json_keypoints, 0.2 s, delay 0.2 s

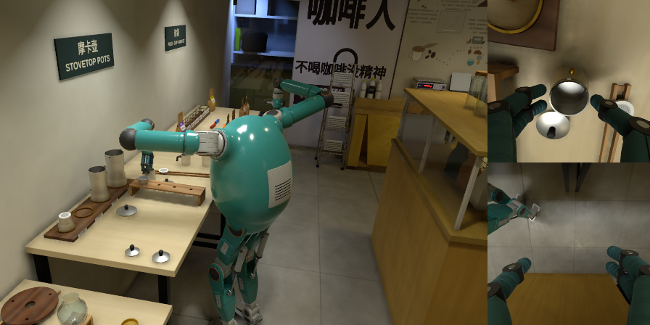R 196 -491 1107, -1 -1 -100, 58 -82 0, 100, tips 0 -60 145, 12 58 146, -12 58 147. L 476 227 924, -1 2 -100, 60 -80 -2, 57, tips 0 37 145, 12 -37 147, -12 -37 147. Base. Camera -1048 1248 1734, 60 -70 -39, -75 -66 5
{"right": {"points": [197.7, -489.9, 1227.3, 161.3, -441.3, 1107.5, 230.7, -539.8, 1107.0], "thumb": [0.0, -59.5, 145.3], "index": [11.5, 58.1, 146.4], "middle": [-11.5, 58.0, 146.6]}, "left": {"points": [477.3, 225.4, 1043.8, 499.6, 196.4, 923.1, 453.0, 258.2, 924.5], "thumb": [0.0, 37.4, 145.2], "index": [11.5, -37.2, 146.7], "middle": [-11.5, -36.8, 146.5]}, "base": [0.0, 0.0, 0.000]}

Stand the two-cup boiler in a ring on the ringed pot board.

{"right": {"points": [197.5, -489.7, 1227.5, 160.9, -440.9, 1107.7, 230.7, -539.8, 1107.3], "thumb": [0.0, -60.1, 145.7], "index": [11.5, 57.9, 146.3], "middle": [-11.5, 58.5, 146.5]}, "left": {"points": [477.2, 225.5, 1038.8, 496.1, 201.0, 918.3, 456.6, 253.6, 919.3], "thumb": [0.0, 35.8, 145.3], "index": [11.5, -29.4, 146.7], "middle": [-11.5, -29.0, 146.6]}}
